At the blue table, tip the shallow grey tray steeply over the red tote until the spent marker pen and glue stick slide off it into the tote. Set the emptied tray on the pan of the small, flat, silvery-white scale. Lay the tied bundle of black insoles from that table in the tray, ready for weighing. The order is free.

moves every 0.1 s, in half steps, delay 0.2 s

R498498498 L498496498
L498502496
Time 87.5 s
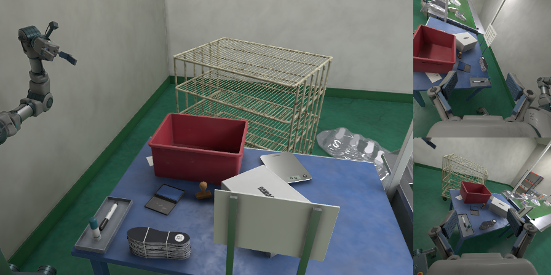C533 R351594399566515573571458444096e338646312 L363595546578530446460458419096e303656585

L501508492502504500496
R496498498 L507522486504508498500
L513538481508512499490
L520554475510516499500
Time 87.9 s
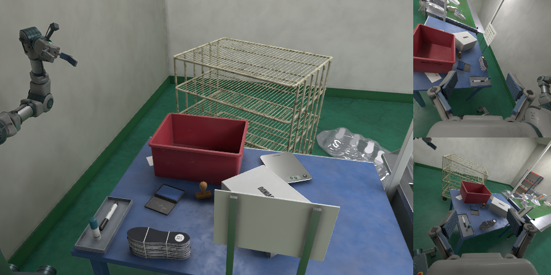C533 R351594399566516573571458444096e338646312 L363596545578530445459458419096e303657585

L524570469512520499495
L526580462514524497500
L527580456514526497494
L525580451514526497500
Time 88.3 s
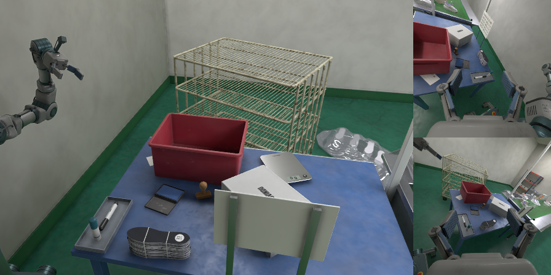C533 R351594399566516573571458444096e338646312 L369611539570534437447465422081e306666584

L523578447516526499494
L522576439516526499500
L518572433516526497495
L514568431514526497500
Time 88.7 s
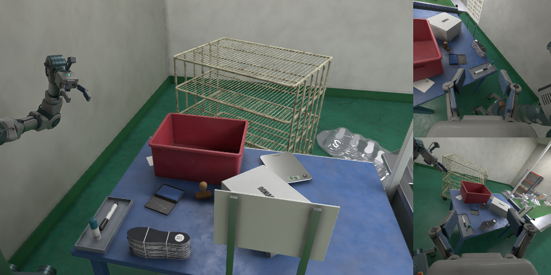C533 R351594399566516573571458444096e338646312 L376630528557541429432475431069e308676581

L513566425514526497494
L513562423516526497500e503476508
L513562423516526497495
L511562423514526497500
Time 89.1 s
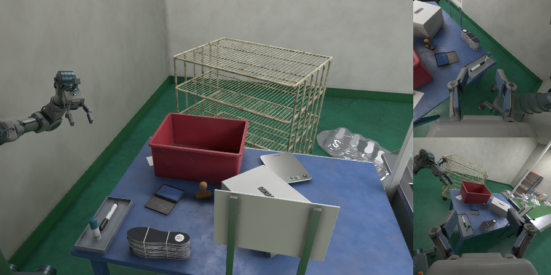C533 R351594399566516573571458444096e338646312 L380646513543549424419484444058e310679580

L511562423514524497494e536466500
L513562425514524497500e561502482
L515562425514524497494e583538461
L515562423514524497500
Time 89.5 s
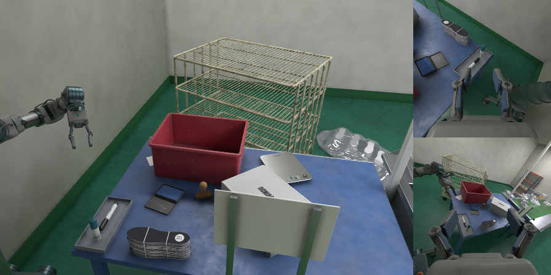C533 R351594399566515573571458444096e338646312 L383659497530556423410490458046e314670581

L515560423516524497495
L515560425516526497500
L513562425516526497497
L513564429514524495500
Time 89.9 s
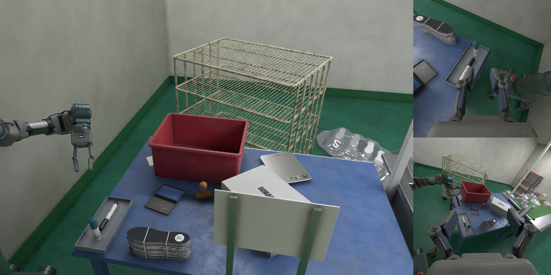C533 R351595399566516573571458444096e338646312 L388676479514566426403496478035e332680571

L510564437514524495500
L508568444516524497500
L505570454516524497500
L500568462514522497500
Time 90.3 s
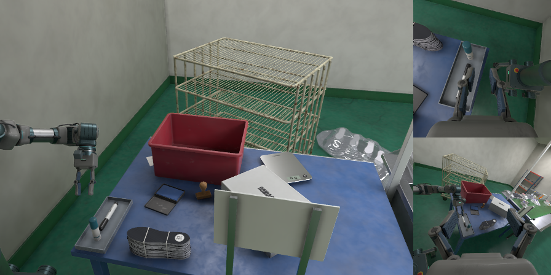C533 R351595399566516573571458444096e338646312 L391691463501574432400499498032e346688557

L498562470512520497500
L497546480510516497500
L499530488506510498500
L498514496504504498500
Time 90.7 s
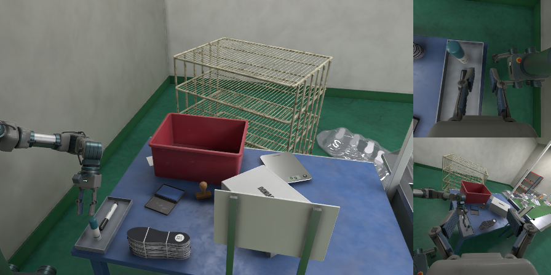C533 R351595398566515573571458444096e338646312 L391706455491580441401500515032e353692547

hold
hold
L500496502
hold
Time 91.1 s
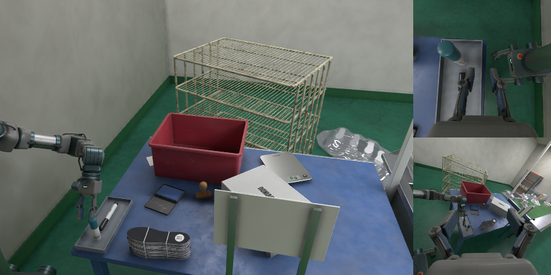C533 R351595398566515573571458444096e338646312 L391709454490582444402500518032e354693545

hold
L498494502
hold
hold
L498498504
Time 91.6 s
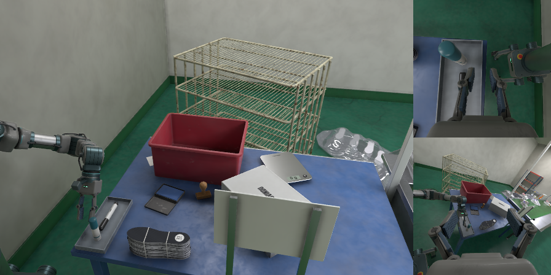C533 R351595398566515573571458444096e338646312 L392709454490582444402500518032e354693545

L500504506
L501510508
L501520510
L501526510
L499526508500498500500
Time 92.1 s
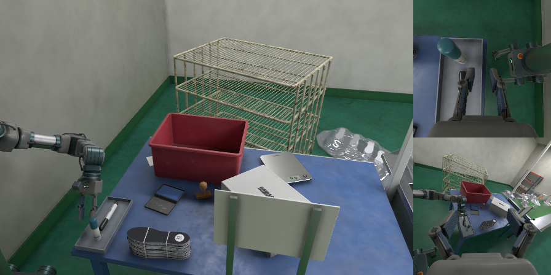C533 R351595398566515573571458444096e338646312 L392710455490582444402500518032e353694545

L498522504
L498518502
L500510502
hold
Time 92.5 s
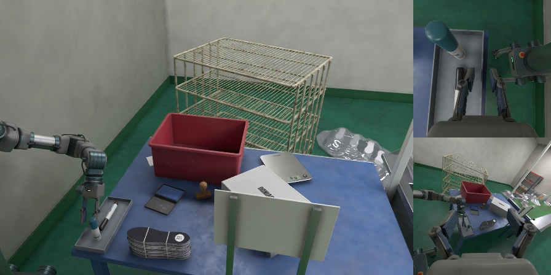C533 R351595399566515573571458444096e338646312 L392716456490582444401500517032e351696546

L498498500
L498498500500500500468
hold
hold
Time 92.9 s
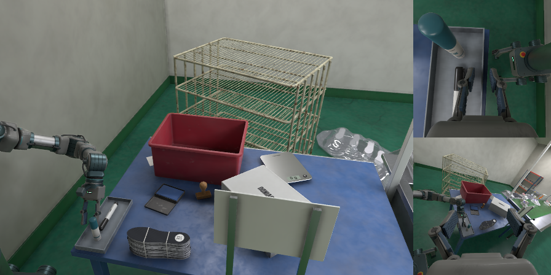C533 R351595399566515573571458444096e338646312 L392718456490582444401500517032e350696546

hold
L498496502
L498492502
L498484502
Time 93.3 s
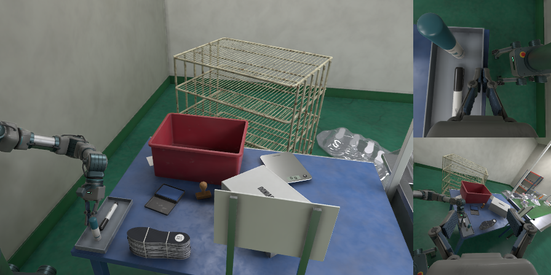C533 R351595398566515573571458444096e338646312 L392718456490582444401500517002e350696546

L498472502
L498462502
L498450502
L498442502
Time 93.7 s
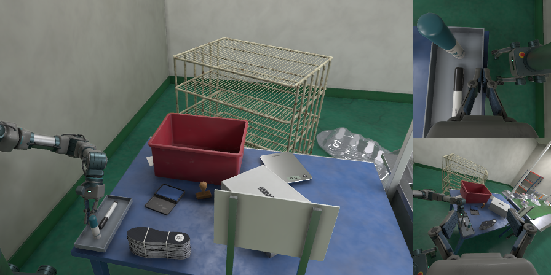C533 R351595399566515573571458444096e338646312 L392716456490582444401499517002e351695546

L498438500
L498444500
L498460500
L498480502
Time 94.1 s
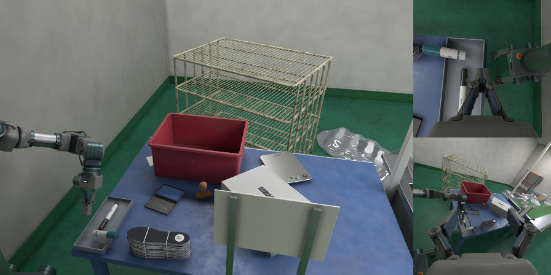C533 R351595399566515573571458444096e338646312 L392704456490582444401500517000e355691546

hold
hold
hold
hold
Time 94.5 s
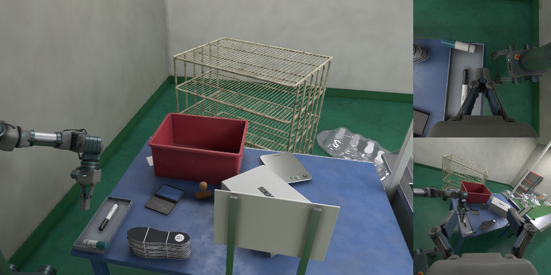C533 R351595398566515573571458444096e338646312 L392699456490582444401500517000e356688546

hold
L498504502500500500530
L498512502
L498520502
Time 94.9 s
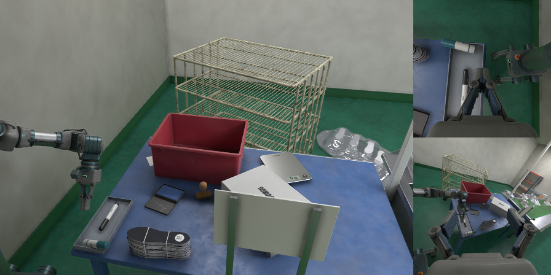C533 R351595398566515573571458444096e338646312 L392699456490582444401500517000e356688546

L498526502500502500500
L498530504
L498532504500502498500
L498532502
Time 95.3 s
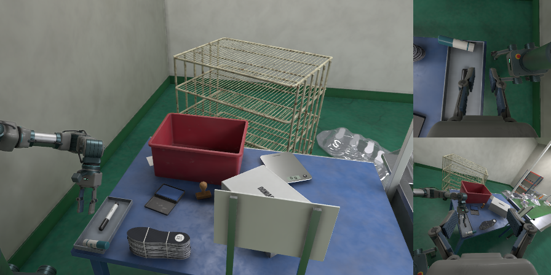C533 R351595398566515573571458444096e338646312 L392703456489582444402499518030e355690546

L498530502498502500500
L498528502
L498528502
L498524502
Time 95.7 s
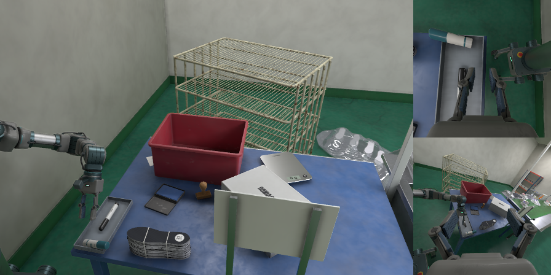C533 R351595398566515573571458444096e338646312 L392711456489582444402500519030e352693547

L498522502
L498516502
L498508502
L498502502
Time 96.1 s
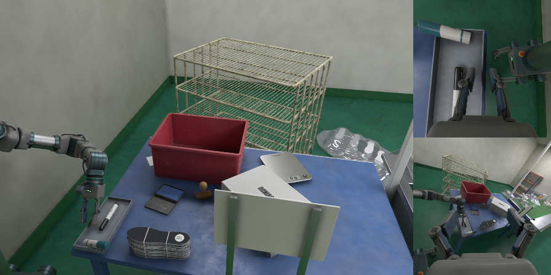C533 R351595398566515573571458444096e338646312 L392717456489582443402500519030e350696547

hold
L498498502500500500470
hold
hold
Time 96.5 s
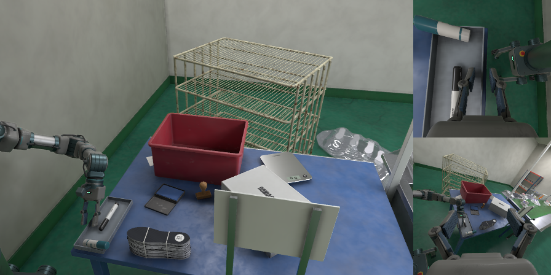C533 R351595398566515573571458444096e338646312 L392719456489582443402500519030e350696547

hold
hold
hold
L500496500
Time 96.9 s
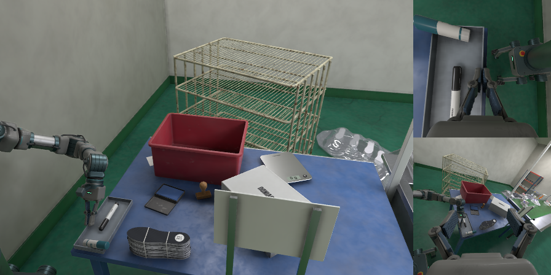C533 R351595398566515573571458444096e338646312 L392719457489582444402500519002e350696547

L500490500
L498480502
L498464502
L498450502
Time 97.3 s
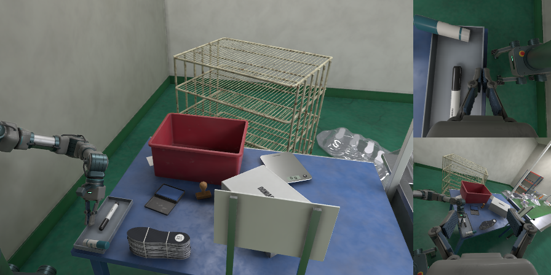C533 R351595399566515573571458444096e338646312 L392718456489582444402500519002e350696547

L498440502
L498436502
L500448500
L498466500
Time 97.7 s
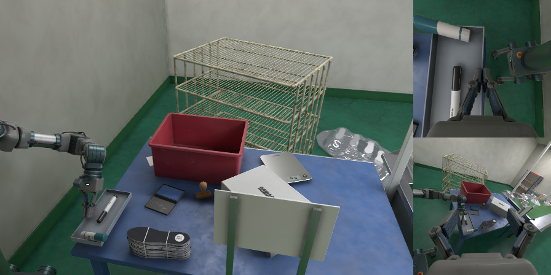C533 R351595399566515573571458444096e338646312 L392707457489582444402500519002e353692547

L498482502
L498492502
hold
hold
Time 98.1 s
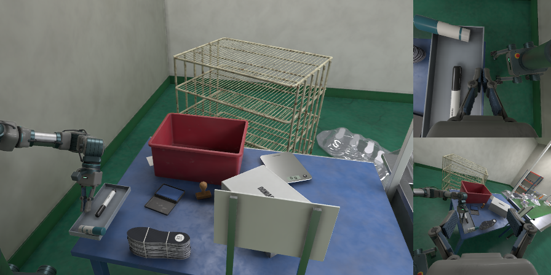C533 R351595398566515573571458444096e338646312 L392701457489582444402500519002e355689546

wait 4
L496488506500496498500
L497476512500492498500
L499456522500486500500
L498438532500478500500
L497420540500470500500
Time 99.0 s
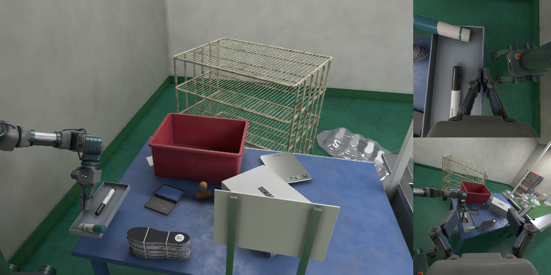C533 R351595398566515573571458444096e338646312 L392699457491582443401500516002e355688547

L499410546498466500500
L499406548498466500500
L499404550500464500500
L499406550500464500500
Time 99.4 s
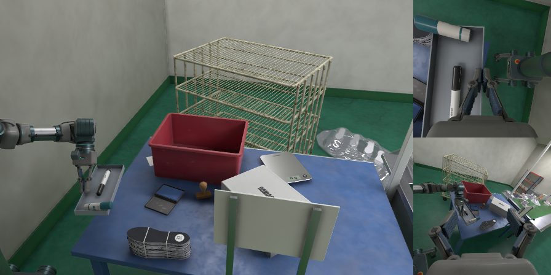C533 R351595399566515573571458444096e338646312 L392683466503582443400500495002e354680554

L499408550500464500500
L499408552500464498500
L499406554500466498500
L499406554500464500500
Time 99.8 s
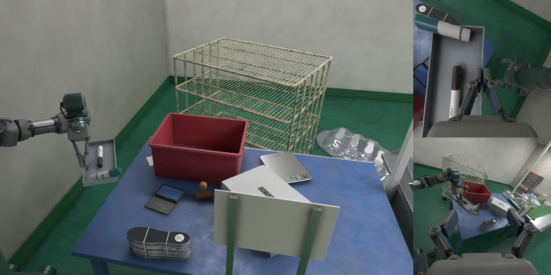C533 R351595399566515573571458444096e338646312 L391663477519582446406500467002e352669560

L499412552500466500500e489432517
L499420546500470498500e487436515
L499432540500474498500e487448511
L498454528500482500500e487460509
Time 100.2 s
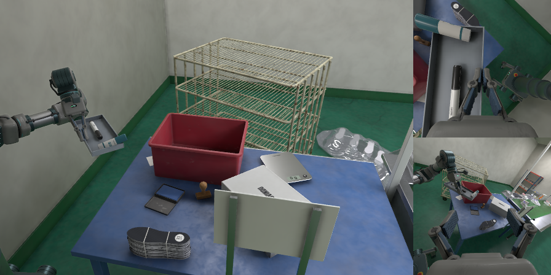C533 R351595399566515573571458444096e338646312 L391643489532582453418499443002e350655565

L497472516500490500500e490474507
L500486506
L500494502500498498500
L498498500
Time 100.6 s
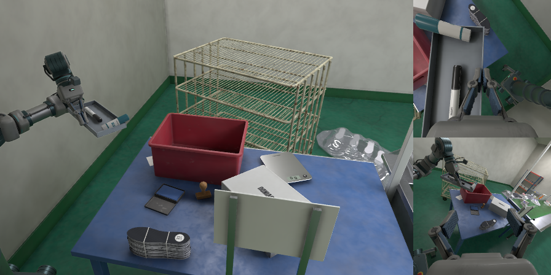C533 R351595399566515573571458444096e338646312 L391632495539582458427499432002e347646567

hold
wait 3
L496496498
hold
hold
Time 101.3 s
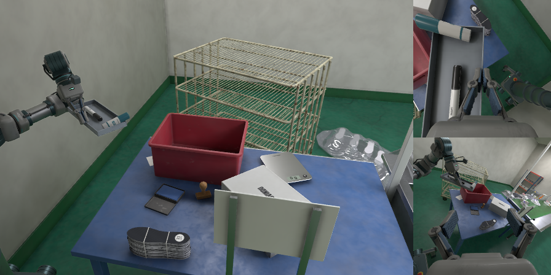C533 R351595399566515573571458444096e338646312 L391632495540582458428500431002e347646567

hold
B501502498
B502507494
B505515487
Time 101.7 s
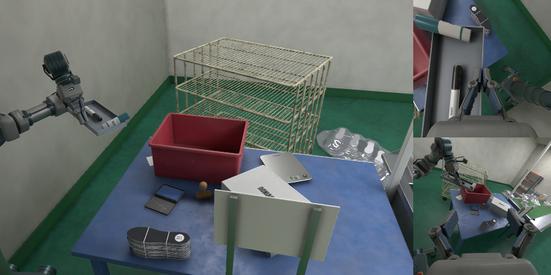C533 R351595399566515573571458444096e338646312 L391632495540582458428500431002e347645567

B508523480
L501500512500500500500 B511531474
B514538468
B516543462
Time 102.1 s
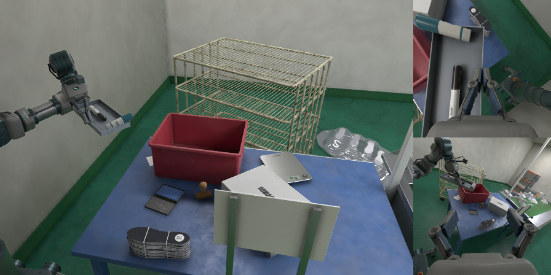C533 R352595401570515570569458441096e336645316 L396632496538582457424500434002e354646571

B518548457
B521553452
B523556449
B524559447
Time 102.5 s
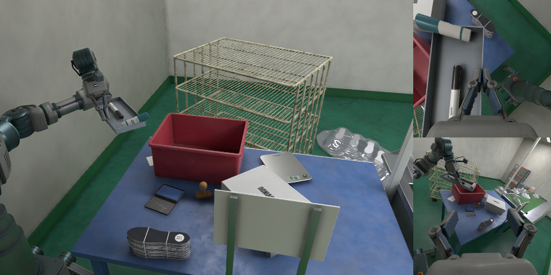C533 R355595414578515561561458433096e329645329 L411632502532582452417500444002e376646580

B525562445
B525564443
B525564442
B525564443
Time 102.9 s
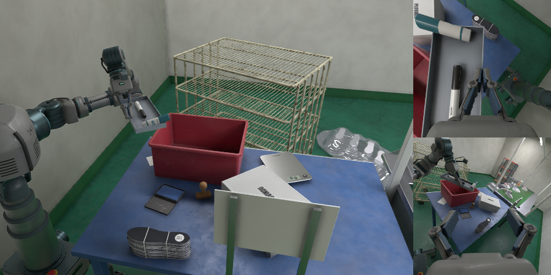C533 R362595427587515547549458424096e322645348 L432632505523582448409500459002e410646587

B525562445
B524561446
B523558448
B521553453
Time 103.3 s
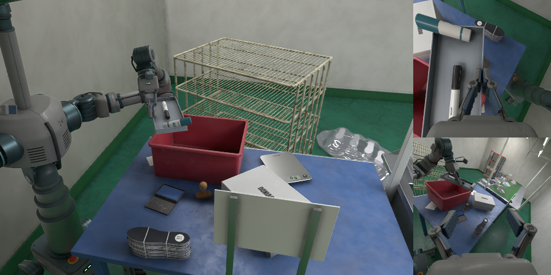C533 R371594441594515531535458416096e318646369 L453632505514582444403500475002e446645589

B519548457
L494494498 B516542462
B514536468
B511529474
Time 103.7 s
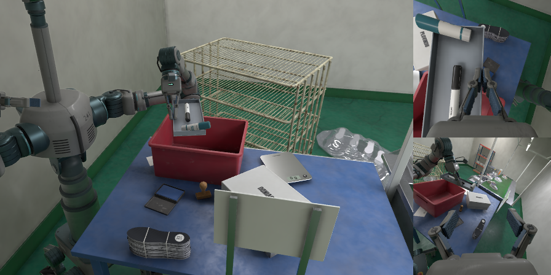C533 R381594450597516517523458412096e317646387 L472632502506582443401499489002e477645586

B508522480
B505515487
B502507494
hold
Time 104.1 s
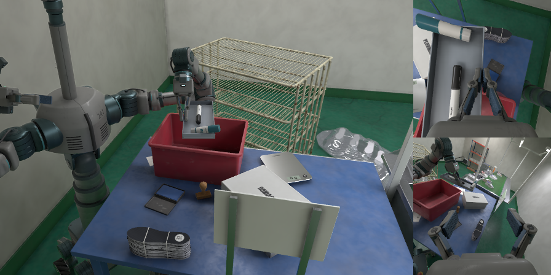C533 R387594454598516510516458411096e318647398 L480632499501582443400499497002e495645581

hold
hold
hold
hold
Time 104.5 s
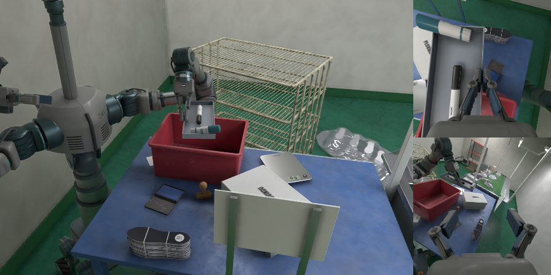C533 R386594454598515510515458411096e318647399 L480632498501582443400500497002e497645580

hold
hold
hold
hold
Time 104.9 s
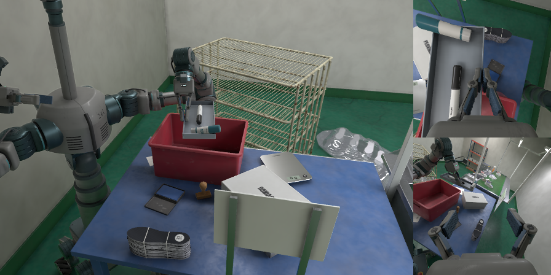C533 R386595454598515510515458411096e319646399 L480632499501582443400500497002e496645581

L504496506500496500500
L509494515500490500500
L520494527500480498500
L528494536500470498500
L525498542498466498500
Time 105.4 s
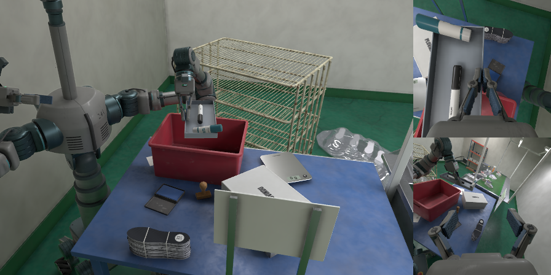C533 R386595454598515510515458411096e319646399 L482632500503582443400499494002e496645583

L519502545498464498500e487490549
L507508547500464500500e485488553
L497514546500464500500e485492545
L485520545500462500500e488498537
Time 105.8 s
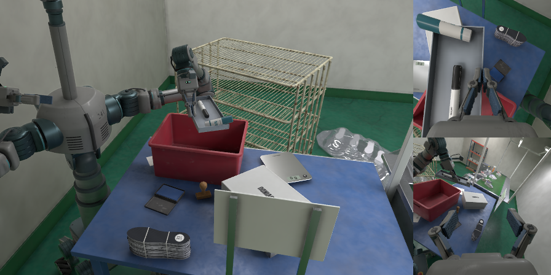C533 R386595454598515510515458411096e319646399 L487632509518582445405500469002e494644592

L477526545502462500500e488498529
L475526545502464500500
L475524545500466500500
L477522543498468502500
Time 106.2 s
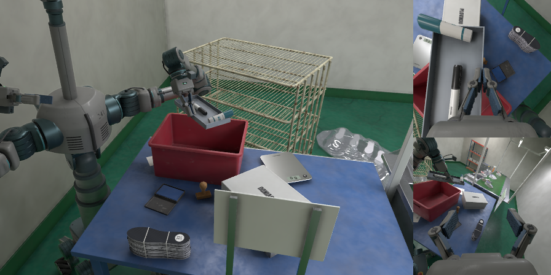C533 R386594454598516510516458411096e319646399 L485638519533582453418500443002e490643602

L479518541496470504500
L484512537492474507500
L488506533489478509500
L492498530485484511500
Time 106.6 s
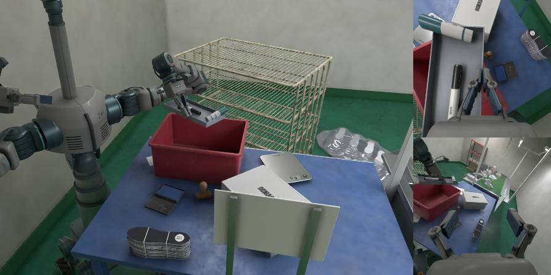C533 R386595454598515510516458411096e318646399 L480643528543581461435497424002e487642608

L494492526481488515500
L501486522477492519500
L503482518473496518500
L505478518471500518500
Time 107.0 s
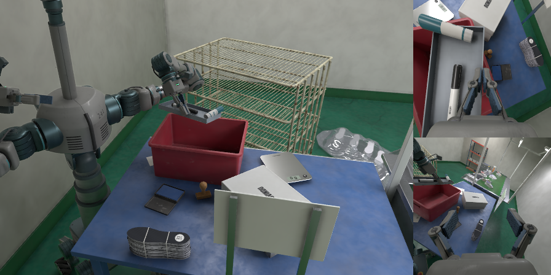C533 R386595454598515510516458411096e319646399 L478644534541580457447482417002e480644620

L507476518469500520500
L509478519469500520500
L511480521469500520500
L513484523469500518500
